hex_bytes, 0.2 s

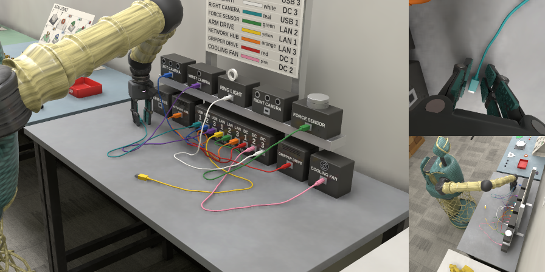R -221 731 1854, -1 100 2, -90 0 -43, 28. Camera 751, 1 39 92, 100 -1 0

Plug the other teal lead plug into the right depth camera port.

7FE806818800800800BFC
